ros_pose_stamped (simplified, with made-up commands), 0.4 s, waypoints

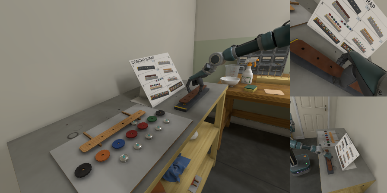R 407 -620 47, 2 0 -100, 98 -21 2, 41, tips 15 18 124, 24 73 125, 6 74 125, -10 42 56, -22 41 51. Base. Camera 283 194 352, 47 -80 -37, -88 -47 -9
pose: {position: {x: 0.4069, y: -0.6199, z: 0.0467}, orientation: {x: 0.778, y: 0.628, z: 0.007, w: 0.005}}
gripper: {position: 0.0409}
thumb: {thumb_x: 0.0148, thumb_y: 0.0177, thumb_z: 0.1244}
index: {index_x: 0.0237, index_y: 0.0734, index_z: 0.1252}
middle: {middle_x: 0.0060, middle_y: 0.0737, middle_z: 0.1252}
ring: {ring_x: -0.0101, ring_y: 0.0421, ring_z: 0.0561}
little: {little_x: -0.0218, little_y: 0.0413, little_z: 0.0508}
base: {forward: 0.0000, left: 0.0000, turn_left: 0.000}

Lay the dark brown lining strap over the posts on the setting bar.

pose: {position: {x: 0.4073, y: -0.6203, z: 0.0446}, orientation: {x: 0.778, y: 0.628, z: 0.004, w: 0.006}}
gripper: {position: 0.0259}
thumb: {thumb_x: 0.0161, thumb_y: 0.0353, thumb_z: 0.1209}
index: {index_x: 0.0228, index_y: 0.0653, index_z: 0.1240}
middle: {middle_x: 0.0064, middle_y: 0.0647, middle_z: 0.1223}
ring: {ring_x: -0.0102, ring_y: 0.0423, ring_z: 0.0558}
little: {little_x: -0.0214, little_y: 0.0413, little_z: 0.0508}
